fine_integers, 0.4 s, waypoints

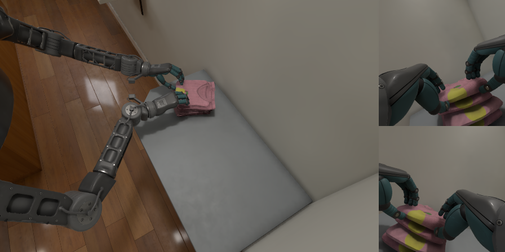R 599 61 89, 66 28 -70, 74 -8 66, 30, tips 15 25 124, 21 69 126, 4 69 125, -12 70 122. L 613 156 87, 57 -43 -70, -74 10 -67, 29, tips 15 -25 124, 21 -69 125, 4 -69 125, -13 -70 122. Base. Camera 444 -500 816, 18 50 -85, 95 -30 2
59921,6104,8863,18517,18950,10213,2963,1497,2450,12426,2084,6906,12555,412,6921,12491,-1228,6998,12183,61328,15626,8723,-16403,21626,-11063,2919,1502,-2463,12386,2080,-6884,12526,374,-6881,12514,-1252,-6988,12173,0,0,0

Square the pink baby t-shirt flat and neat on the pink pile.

60569,6031,8304,21901,20829,7617,2998,1545,2398,12449,2080,6937,12581,411,6927,12488,-1225,7003,12180,62005,15703,8161,-19628,23750,-7973,2958,1494,-2450,12386,2078,-6903,12530,423,-6895,12515,-1247,-6946,12168,2,-13,1
